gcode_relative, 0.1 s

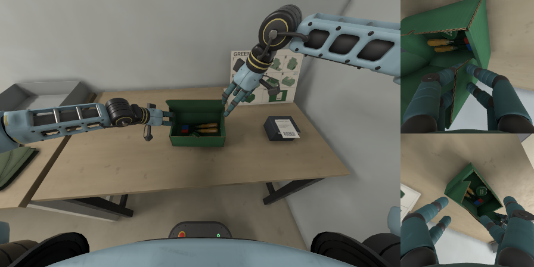R 505 -118 269, 17 21 -96, -73 68 2, 87, tips 19 -37 131, 19 66 131, -19 30 131, -19 -37 131. L 543 133 133, 53 -49 -69, 37 87 -34, 0, tips 18 4 129, 19 -10 131, -19 -9 130, -19 5 130. Base. Head 0 52. Camera 128 0 566, 61 0 -79, 0 -100 0

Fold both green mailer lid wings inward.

T1 G91 G1 X4.8 Y10.8 Z4.1 A-2.2 B0.4 C6.2 S87.1
